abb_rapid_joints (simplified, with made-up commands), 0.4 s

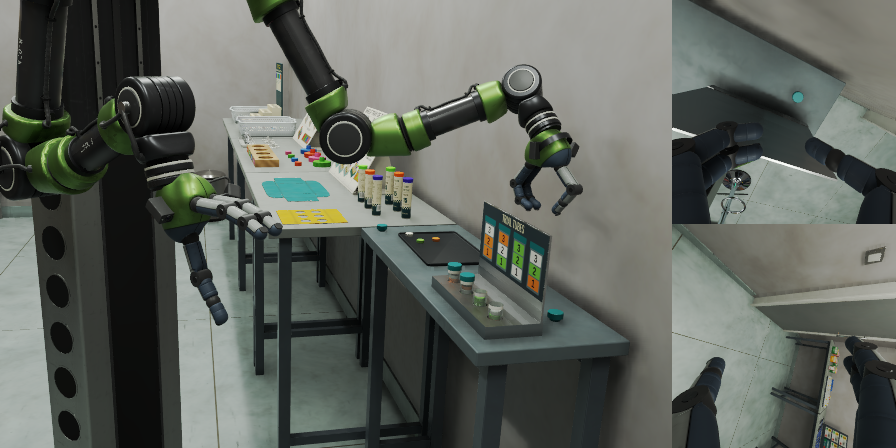R joints 9 -25 141 0 -99 0, 429 -273 230, 83 -13 -54, 53 -8 84, 126, tips 0 -75 146, 12 74 147, -12 74 147. L joints 24 22 91 33 -84 134, 621 382 199, 5 -4 -100, 88 -47 6, 40, tips 0 29 129, 12 -28 131, -12 -28 130. Torso joints 768. Base. Camera 894 -847 484, -49 83 -26, 86 51 3
T_ROB_R: MoveAbsJ [8.7,-24.9,141.0,-0.1,-98.6,-0.1], v10, fine, tool0;
T_ROB_R: g_MoveTo 126.1;
T_ROB_R: Set_thumb [0.0,-74.9,145.6];
T_ROB_R: Set_index [11.5,73.7,146.7];
T_ROB_R: Set_middle [-11.5,73.7,146.7];
T_ROB_L: MoveAbsJ [23.5,22.5,91.0,33.3,-84.2,134.2], v10, fine, tool0;
T_ROB_L: g_MoveTo 39.9;
T_ROB_L: Set_thumb [0.0,29.1,129.5];
T_ROB_L: Set_index [11.5,-28.1,130.7];
T_ROB_L: Set_middle [-11.5,-27.7,130.4];
Set_torso [767.5];
Set_base [0.0,0.0,0.0];

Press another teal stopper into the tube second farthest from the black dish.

T_ROB_R: MoveAbsJ [8.7,-25.0,141.0,-0.1,-98.5,-0.1], v10, fine, tool0;
T_ROB_R: Set_index [11.5,73.6,146.8];
T_ROB_R: Set_middle [-11.5,73.6,146.8];
T_ROB_L: MoveAbsJ [22.6,24.5,71.7,39.7,-72.8,117.1], v300, fine, tool0;
T_ROB_L: g_MoveTo 39.8;
T_ROB_L: Set_thumb [0.0,28.7,129.6];
T_ROB_L: Set_index [11.5,-28.2,130.6];
T_ROB_L: Set_middle [-11.5,-27.8,130.3];
Set_base [0.0,-0.2,0.0];
